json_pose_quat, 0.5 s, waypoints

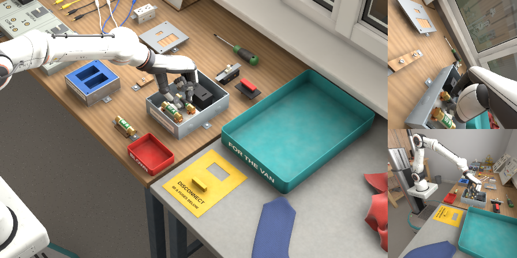R 714 -60 45, 3 -42 -91, 100 0 3, 3, tips 20 48 176, 23 83 178, 9 63 97, -14 58 85, -30 57 77. Base. Camera -127 -1044 1394, 44 49 -75, 75 -67 0
{"arm": {"position": [0.714, -0.060, 0.045], "rotation": [0.164, 0.694, 0.687, -0.142], "gripper": 0.003, "thumb": [0.020, 0.048, 0.176], "index": [0.023, 0.083, 0.178], "middle": [0.009, 0.063, 0.097], "ring": [-0.014, 0.058, 0.085], "little": [-0.030, 0.057, 0.077]}, "base": [0.000, 0.000, 0.000]}

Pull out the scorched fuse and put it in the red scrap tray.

{"arm": {"position": [0.715, -0.061, 0.056], "rotation": [0.160, 0.693, 0.688, -0.145], "gripper": 0.000, "thumb": [0.027, 0.094, 0.155], "index": [0.032, 0.037, 0.153], "middle": [0.009, 0.063, 0.090], "ring": [-0.015, 0.059, 0.081], "little": [-0.030, 0.059, 0.073]}}
